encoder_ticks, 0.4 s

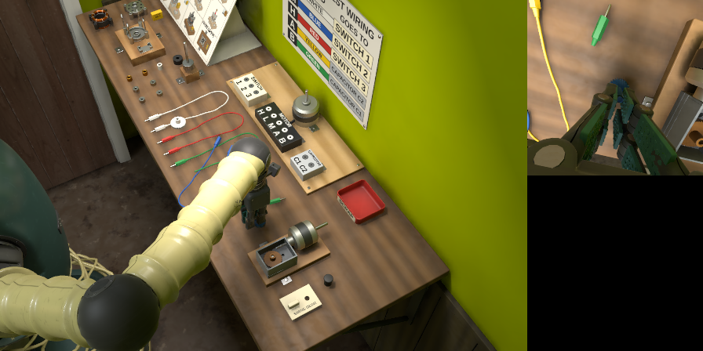R joints 141 37 43 113 -56 -68 42, 659 -172 53, -1 0 -100, 18 -98 0, 8. Torso joints 400. Camera 473 -914 1246, 17 57 -80, 95 -31 -2
3652,2465,2536,3335,1413,1272,2530,8,400

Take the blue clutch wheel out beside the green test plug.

3652,2465,2535,3336,1412,1274,2530,24,400
